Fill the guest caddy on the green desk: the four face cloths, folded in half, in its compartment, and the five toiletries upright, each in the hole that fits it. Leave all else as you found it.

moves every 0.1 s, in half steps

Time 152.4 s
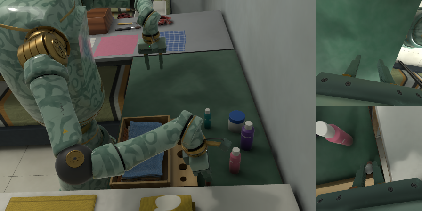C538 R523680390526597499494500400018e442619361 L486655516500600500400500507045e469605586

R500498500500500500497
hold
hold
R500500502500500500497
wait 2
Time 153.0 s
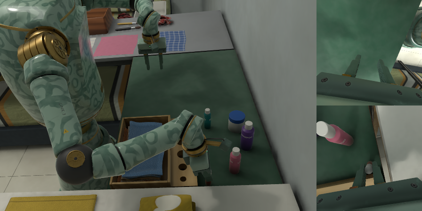C538 R523680390526597499494500400017e443620362 L486655516500600500400500507045e469605586

hold
R498490498
R498480498
R500470500
R498464502
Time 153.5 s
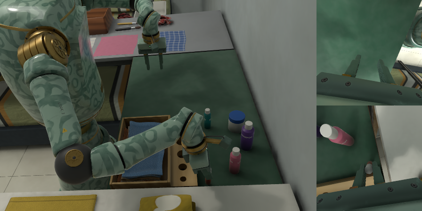C538 R523676390526597498494500400017e443618361 L486655516500600500400500507045e469605586

R492462501
R484464501
R476474502
R468484503
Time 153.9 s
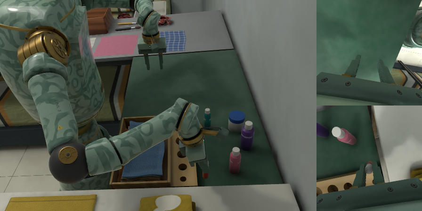C538 R520669390526596498494500400017e441613358 L486655516500600500400500507045e469605586

R462492501
R460496501
R460498501
R460500503
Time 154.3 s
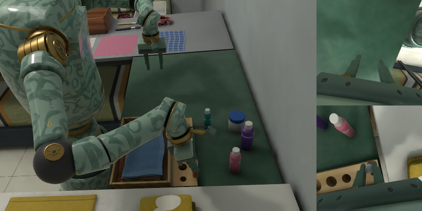C538 R513668390526596498494500400017e436606354 L486655516500600500400500507045e469605586

R462504503
R464506501
R472510500
R482512501
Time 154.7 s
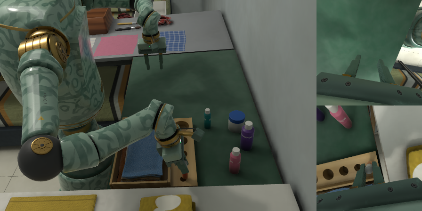C538 R504670391526596498494500400017e433600351 L486655516500600500400500507045e469605586

R492508501
hold
hold
R498500500
R498502500
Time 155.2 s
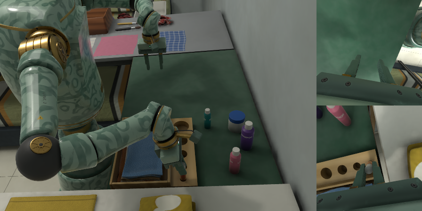C538 R503671391526597498494500400017e432600351 L486655516500600500400500507045e469605586

R500504500
R500506500
R500508500
R498508500
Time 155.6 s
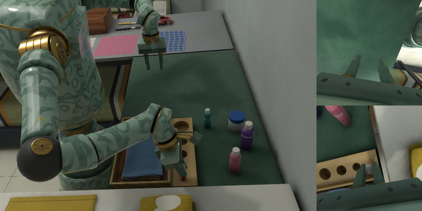C538 R503672391526597499494500400017e432601351 L486655516500600500400500507045e469605586

R498506500
R500504500
R500502500
hold
hold
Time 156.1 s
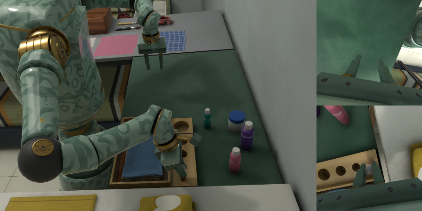C538 R503673391526597499494500400017e432602351 L486655516500600500400500507045e469605586

R500504500
R500510500
R498512500
R498512500
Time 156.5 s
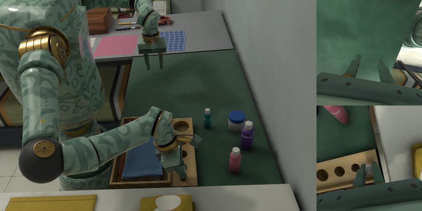C538 R503675391526597498494500400017e432603351 L486655516500600500400500507045e469605586

R500512500
R500514500
R500512500
R498508500
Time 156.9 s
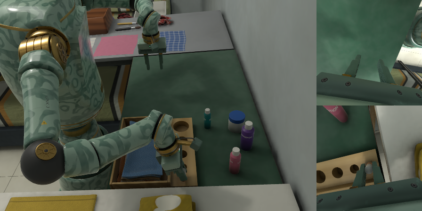C538 R504678391526597498494500400017e432605352 L486655516500600500400500507045e469605586

R498506500
hold
hold
R498506500500500502512
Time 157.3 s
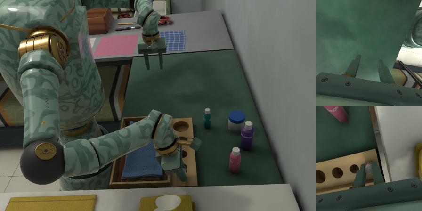C538 R503678391526596498494500400017e432605352 L486655516500600500400500507045e469605586

hold
hold
hold
R498494500
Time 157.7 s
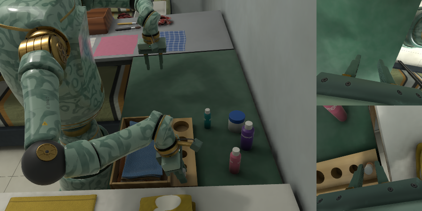C538 R503679391526597498494500400029e432605352 L486655516500600500400500507045e469605586

R500488500
R500476500
R500462500
R500450500
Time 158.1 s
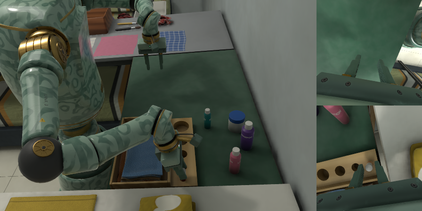C538 R503674391526597498494500400029e432602351 L486655516500600500400500507045e469605586

R500442500
R498452500
R498474500
hold
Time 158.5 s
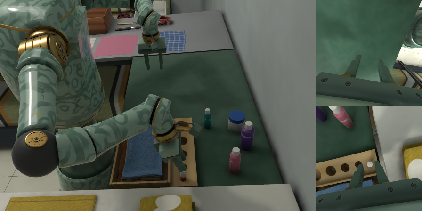C538 R503665391526597498494500400029e432596350 L486655516500600500400500507045e469605586

hold
hold
R505496516
R511492535500500500505
R519490555
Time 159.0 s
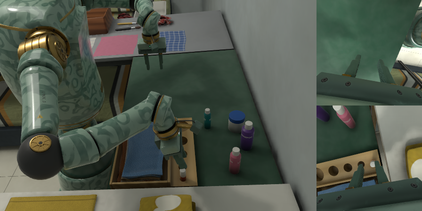C538 R505664394525597498494500400031e434600351 L486655515500600500400500507045e469605586

R522488568500500500507
R525486578
R527488580500500500503
R529490578
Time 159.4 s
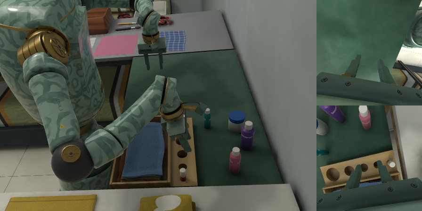C538 R510662410525597498494500400041e445615360 L486655516500600500400500507045e469605586

R529494578
R527496578e557542559
R527498578
R527500580
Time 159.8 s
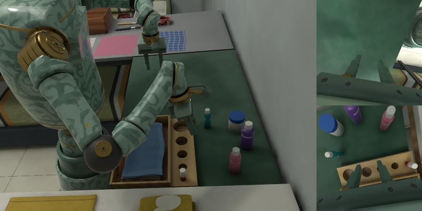C538 R515661424525597498494500400041e458623373 L486655516500600500400500507045e470605586

R527500580
R527502578
R528504576
R532508574
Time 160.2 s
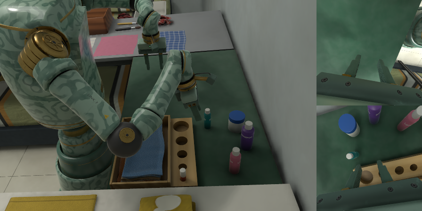C538 R522661443525597498494499400041e469627387 L486655516500600500400500507045e470605586

R534510567e530518568
R530514552
R523516536
R511510517
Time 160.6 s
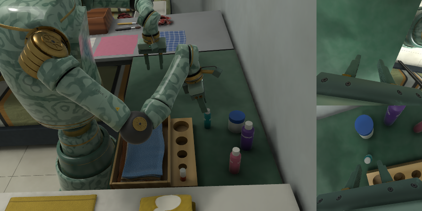C538 R528664454525597498494499400041e474629399 L486655516500600500400500507045e470605586

R502504506
hold
hold
R502504498
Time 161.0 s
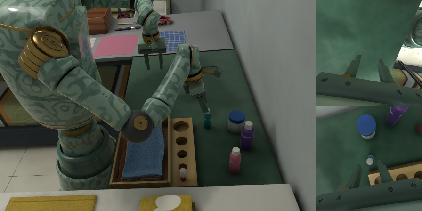C538 R529665456525597498494500400041e474630400 L486655516500600500400500507045e470605586

R506512496
R508522495502500500500
R510528495
R508530497
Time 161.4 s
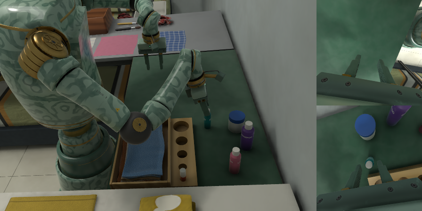C538 R530669455525597499494501400041e473631400 L486655516500600500400500507045e470605586

R506530498500500498500
R504530500
R502530500
R500526500
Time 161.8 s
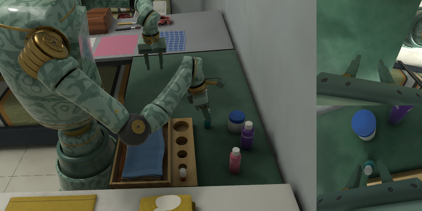C538 R532676454526597499494500400041e471634401 L486655516500600500400500507045e470605586

R500518500
R500508500
hold
hold
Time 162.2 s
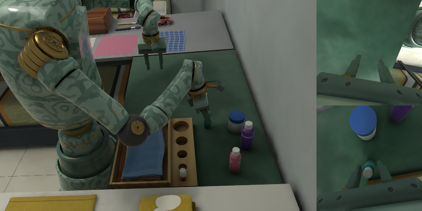C538 R532679454526597499494501400041e470634401 L486655516500600500400500507045e470605586

R500500500500500500497
hold
R498498500500500500497
hold
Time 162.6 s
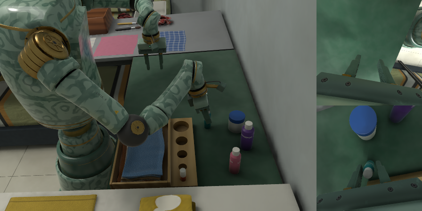C538 R532679455526597499494501400035e470634401 L486655516500600500400500507045e470605586

R500498500500500500497
R500500500
R500500500500500500497
hold
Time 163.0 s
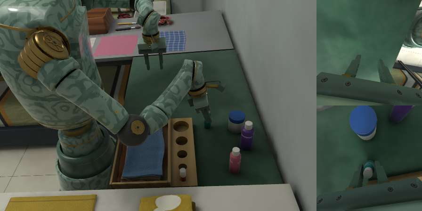C538 R532679455526597499494501400029e470634401 L486655516500600500400500507045e470605586

R498498500500500500497
R498498500
R500498500500500500497
R500500498
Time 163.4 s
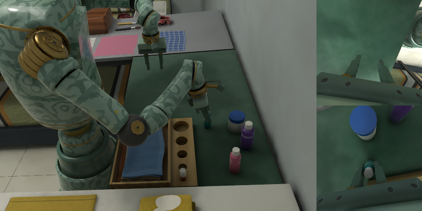C538 R532679455526597499494501400025e470634401 L486655516500600500400500507045e470605586

R500500500500500500497
hold
R498500500
R498500500500500500497
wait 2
R500484500
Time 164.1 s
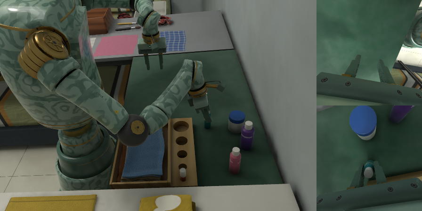C538 R532679454526597499494500400025e470634401 L486655516500600500400500507045e470605586

R498470498
R495454492
R491450485
R481456469
